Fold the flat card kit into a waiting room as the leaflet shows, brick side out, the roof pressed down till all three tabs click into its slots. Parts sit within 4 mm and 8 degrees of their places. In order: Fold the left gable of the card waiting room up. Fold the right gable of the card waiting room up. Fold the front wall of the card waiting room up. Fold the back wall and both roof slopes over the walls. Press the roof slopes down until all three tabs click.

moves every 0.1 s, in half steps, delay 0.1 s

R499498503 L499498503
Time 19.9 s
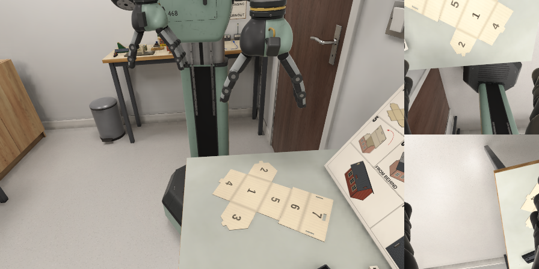C532 R466547420500600501599500485126t500425645i523574647m500574647r477574647e398455447 L527553366500600499401500516126t500576645i523426647m500426647r477426647e575463421

Lt500492504i500504502m500504502r500504502
Lt500462511i500519507m500519507r500519507
Lt500429507i500542510m500542510r500542510
Lt500404490i500554508m500554508r500554508
Lt500412476i500549503m500549503r500549503
hold
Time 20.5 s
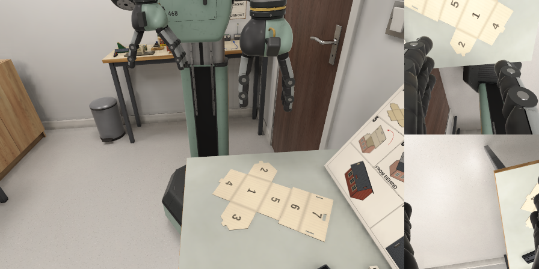C532 R466547420500600501599500485126t500425645i523574647m500574647r477574647e398455447 L527553366500600499401500516044t500521656i523459656m500459656r477459656e575463421

Lt500474486i500511499m500511499r500511499
Lt500489493i500502499m500516497r500502499
Lt500495495i500507491m500522490r500507491
Lt500508499i500506474m500523473r500506474
Lt500517500i500504458m500516457r500504458
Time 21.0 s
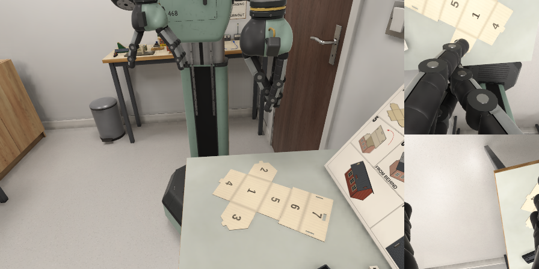C532 R466547420500600501599500485126t500425645i523574647m500574647r477574647e398455447 L527553366500600499401500516000t500482644i523490655m500472657r477490655e575463421

Lt500517500i500493462m500516459r500493462
Lt500518504i500490477m500517465r500490477
Lt500510501m500504486
Li500496497m500498497r500496497
Lt500500498m500499497
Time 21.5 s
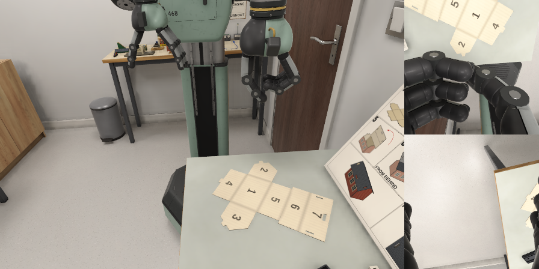C532 R466547420500600501599500485126t500425645i523574647m500574647r477574647e398455447 L527553366500600499401500516000t500499645i523490609m500489612r477490609e575463421

Rt500507503i500496502m500496502r500496502 Lt500501500
Rt500532510i500481507m500481507r500481507 Lt500501501
Rt500566508i500458510m500458510r500458510 Lt500501502
Rt500592493i500447508m500447508r500447508
Rt500592475i500451502m500451502r500451502 Lt500499501m500501499
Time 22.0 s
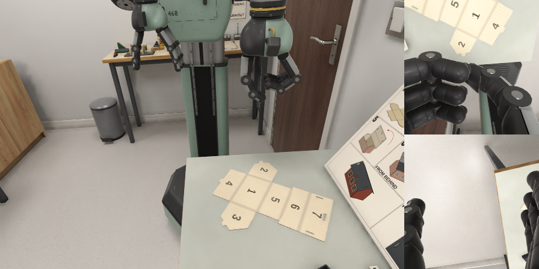C532 R466547420500600501599500485092t500448653i523558653m500558653r477558653e398455447 L527553366500600499401500516000t500501644i523489608m500488609r477489608e575463421

Ri500469499m500469499r500469499
Rt500531484i500490499m500490499r500490499
Rt500514492i500497499m500488498r500497499
Rt500507494i500495492m500477490r500495492
Rt500493499i500493475m500476474r500493475
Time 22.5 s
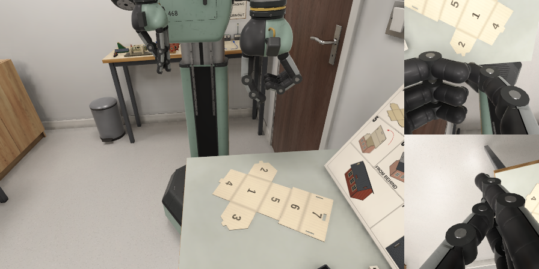C532 R465547420500600501599500485000t500519644i523513656m500530658r477513656e398455447 L527553366500600499401500516000t500500645i523489608m500489608r477489608e575463421

Rt500486499i500500458m500482457r500500458
Rt500482500i500506462m500486459r500506462
Rt500484502m500486468
Rt500494499i500504491m500494481r500504491
Rt500493500i500503497m500500493r500503497
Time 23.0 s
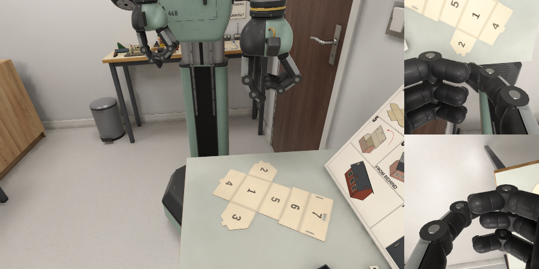C532 R466547420500600501599500485000t500503644i523509610m500513615r477509610e398455447 L527553366500600499401500516000t500500645i523489608m500489608r477489608e575463421

Rt500496500
Rt500498501m500499498 B502498504
Rt500501500 B507493514
Rt500500501m500499499 B515487528
Rt500499502 B523482541
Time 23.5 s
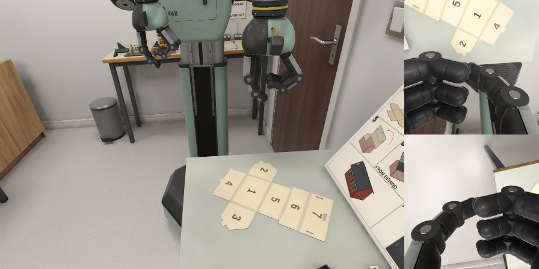C532 R467547418500600501599500488000t500501643i523511608m500513609r477511608e398455440 L530553366500600499401500513000t500500645i523489608m500489608r477489608e576463422

B529477552
Rt500500501m500499499 B534472561
B538469569
B540469572
B541469574
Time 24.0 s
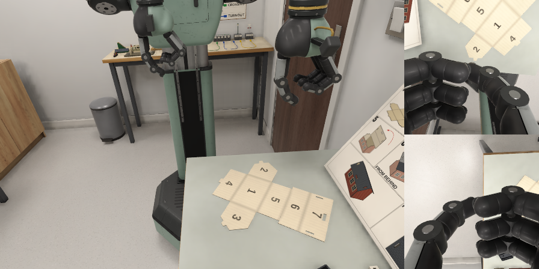C532 R472547400500600501600500507000t500500645i523511608m500512608r477511608e401455411 L544554361500600500400500493000t500500645i523489608m500489608r477489608e578463426

B539469571
B536471566
B533474560
B527479549
B520484537
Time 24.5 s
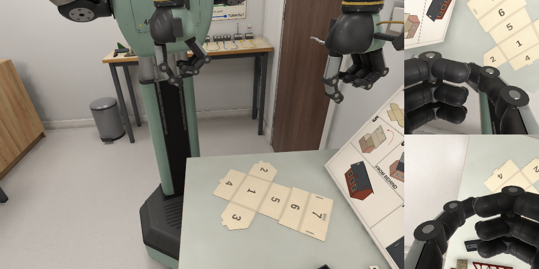C532 R485548380499600501594500533000t500500645i523511608m500512608r477511608e414455372 L565553361500600500405500468000t500500645i523489608m500489608r477489608e582463433

B513489525
B505495511
hold
hold
hold
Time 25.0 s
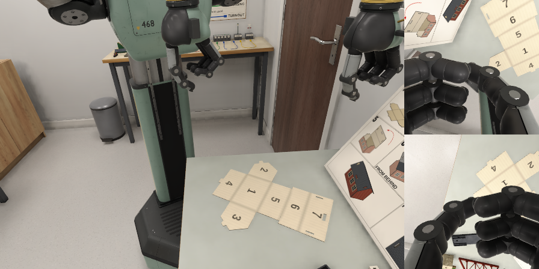C532 R491547375499600501591500540000t500500645i523511608m500512608r477511608e420455362 L572553363500600499408500460000t500500645i523489608m500489608r477489608e583463435

hold
hold
hold
hold
hold
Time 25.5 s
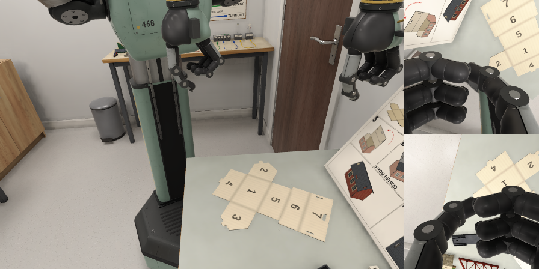C532 R491547375499600501591500540000t500500645i523511608m500512608r477511608e420455361 L572554362500600500408500460000t500500645i523489608m500489608r477489608e582463435

hold
R498500501
R498508501e502510499 L498508501e497512495
R498524501e502526499 L498524501e497526495
R498538501e502540499 L498538501e497540495
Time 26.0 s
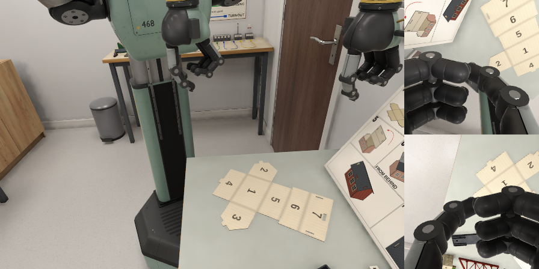C532 R491548375499600501592500540000t500500645i523511608m500512608r477511608e420456361 L572554362500600499408500460000t500500645i523489608m500489608r477489608e582464435

R498546501e503548496 L498546501e499548494
R496548502e503548496 L496548502e499548494
R497544504e503546496 L497544504e500546496
R497532504e501540502 L499532503e496540497
R499516503e499524503 L499514503e494524496
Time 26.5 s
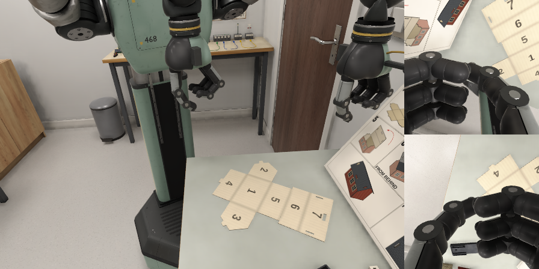C532 R491561375499600501591500540000t500500645i523511608m500512608r477511608e420470361 L572568362500600500408500460000t500500645i523489608m500489608r477489608e583477435

R498502501
L496496502
hold
hold
R530516476505494493500 L487502511501462497500
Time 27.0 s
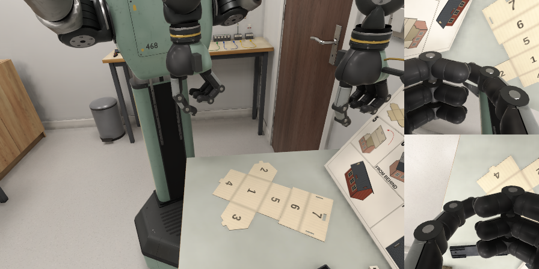C532 R491562375499600501591500540000t500500645i523511608m500512608r477511608e420470361 L572569362500600499408500460000t500500645i523489608m500489608r477489608e582478435

R562530449509490487500 L477502520503424496500e498502496
R573536439513488485500 L475504521504414496500e493496495
R571536440512488483500 L472504520504412496500e489492492
R568536444512490483500 L473506522505412497500e491496491
R564536448513490482500 L474506524506414499500e496502491
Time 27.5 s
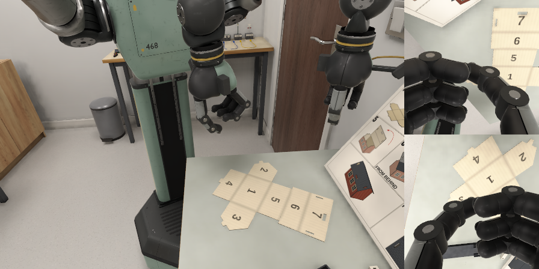C532 R508571362511599511587485548000t500500645i523511608m500512608r477511608e428481356 L566570367502600503455504411000t500500645i523489608m500489608r477489608e582477435

R561536452514490484500 L476508523506416499500e494500492
R560538450514490484500 L477508520506416499500e499506494
R556538455514492484500 L478508520506420499500e510518497
R554538455514492484500 L478510520505420502500e510512502
R550538457514492484500 L478510520505422502500e508506507
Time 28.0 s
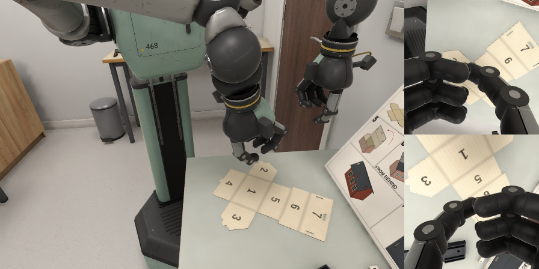C532 R524580349522594525579468552000t500500645i523511608m500511608r477511608e436492354 L561572372498600509524509403000t500500645i523489608m500489608r477489608e583479435

R548538461514494484500 L479510521506424504500e515514508
R546540462517494485500 L478510520504426504500
R543540465518494487500 L480512519504426504500
R530530476513498489500 L481514521504426504500
R517516485505500493500 L481514521503430505500
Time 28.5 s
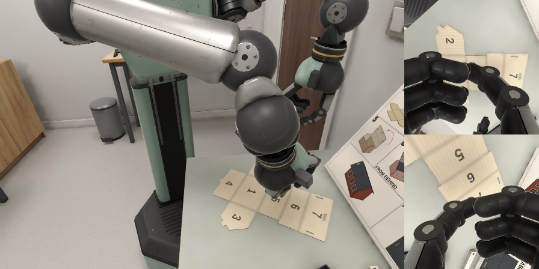C532 R537591339531585542571450550000t500500645i523511608m500511608r477511608e452507356 L555576377488599508581514444000t500500645i523489608m500489608r477489608e588483439

R504504494 L478514520500430504500e528528529
R498500501499500498500 L480514519500432504500
L480516519501432506500
R496498502 L482520518501434506500
L482522518500434504500
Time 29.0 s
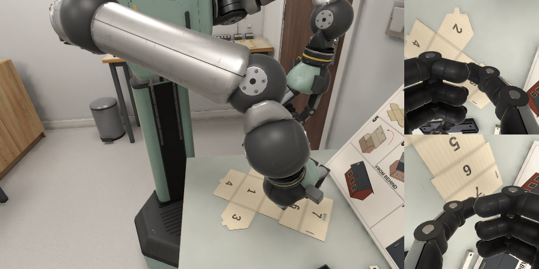C532 R540594336534583544569446549000t500500645i523511608m500511608r477511608e456512358 L550580382480598498598520505000t500500645i523489608m500489608r477489608e596491448

L482522518498436505500e520526530
L482522518496438506500e516530528
L482522518496440504500e516534523
L481524516496440504500
L483524515496444504500
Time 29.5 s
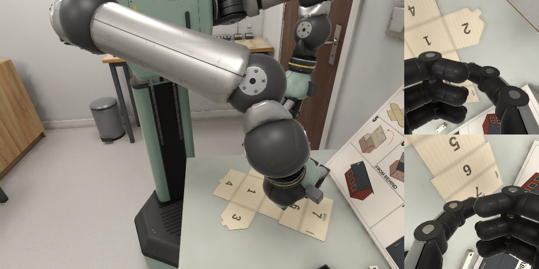C532 R540594336534583544569446549000t500500645i523511608m500511608r477511608e456511358 L546586386480597484576526560000t500500645i523489608m500489608r477489608e602500456

L487520513496456502500
L491512509498470501500
L494506505
L496500502498496501500
hold
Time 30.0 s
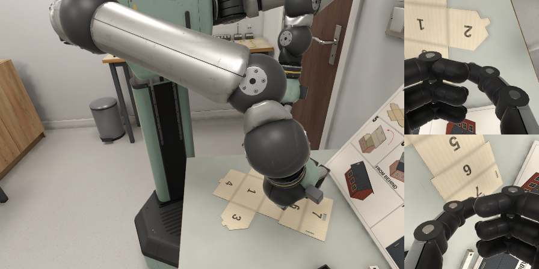C532 R540594336534583544569446549000t500500645i523511608m500511608r477511608e456511358 L543591389485596475550529581000t500500645i523489608m500489608r477489608e603504458

hold
hold
hold
R493496504 L495498503
hold
hold
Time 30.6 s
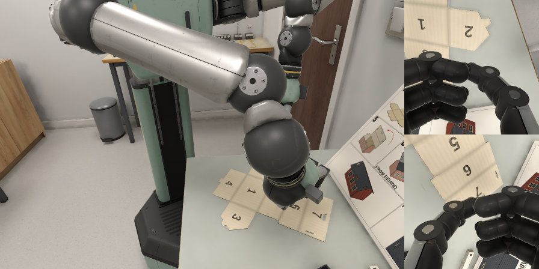C532 R540594337534583544569446549000t500500645i523511608m500511608r477511608e455511357 L543591389484595475550530581000t500500645i523489608m500489608r477489608e603504458

hold
R512538525514510497500 L496506504502496499500
R526576547524520495500 L495516509502492499500
R526584547524522495500 L495522512502492499500
R517564534518518496500 L495522512501492497500
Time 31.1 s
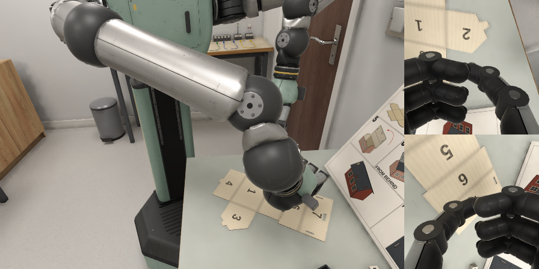C532 R544604343540577550571440536000t500500645i523511608m500511608r477511608e455523357 L543593390486596475547529583000t500500645i523489608m500489608r477489608e603505457

R508546521510510497500 L495520512499492498500
R500532509 L495520513500492500500e498504496
R498520505 L495520513502492499500e498504492
R496512502 L495518512502492499500
R496508502t500499501 L495510507
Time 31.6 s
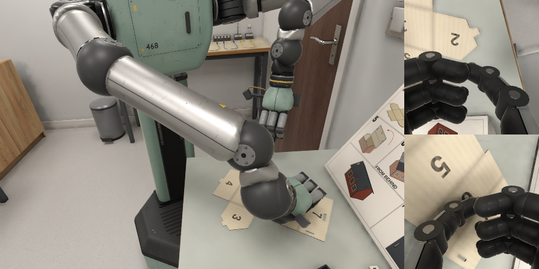C532 R546614347544573552573437527000t500501644i523511608m500511608r477511608e456530358 L542599393488596475541528587000t500500645i523489608m500489608r477489608e603507456

L498502501500498500500
Rt500496502
hold
Rt500495503
Rt500494503
Rt500493503
L500498500
Rt500493503
